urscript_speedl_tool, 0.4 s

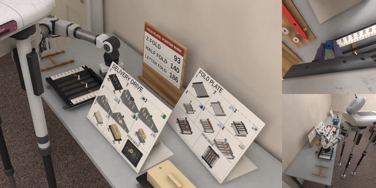R -108 1043 1456, 0 100 0, -91 0 -41, 27. Base. Camera 1909, 2 60 80, 100 -3 0

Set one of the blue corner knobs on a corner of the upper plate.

speedl(in_tool([-0.016, 0.021, 0.000, 0.01, 0.01, -0.31]), a=5)
rq_move(255)
set_base([0.000, 0.000, 0.000])
